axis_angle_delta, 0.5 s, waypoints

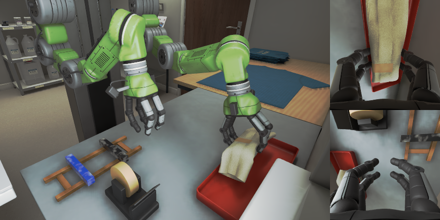R 501 -163 125, 23 0 -97, -97 0 -23, 25, tips 19 -21 147, 18 20 147, -18 20 147, -18 -20 147. L 715 25 80, 35 1 -94, 94 2 35, 60, tips 18 39 147, 18 -38 146, -18 -38 146, -18 39 147. Base. Camera 849 -459 425, -60 64 -48, 72 69 1

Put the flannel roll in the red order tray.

right position: 0.0 0.0 0.0; gripper: 2.5; thumb: 0.0 0.0 0.0; index: 0.0 0.0 0.0; middle: 0.0 0.0 -0.1; ring: 0.0 0.0 0.0
left position: 3.2 0.1 -1.8; rotation: 0.50 0.38 -0.78 0.7; gripper: 4.5; thumb: 0.0 -2.3 -0.5; index: 0.0 3.5 -1.0; middle: 0.0 3.4 -1.0; ring: 0.0 -3.4 -0.9
base: 0.0 0.0 0.0
